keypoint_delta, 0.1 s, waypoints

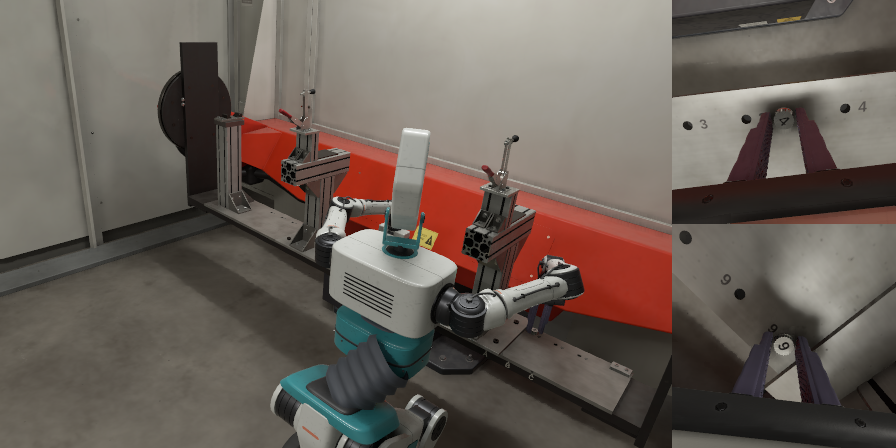R 778 1009 1469, 0 100 0, -100 0 4, 30. L 304 1009 1897, 0 100 0, 76 0 -65, 30. Base. Camera 1043, 3 41 91, 100 -7 0

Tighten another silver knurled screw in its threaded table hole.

R500495500498500516502500484 L501495500507501514490501486 B499500500
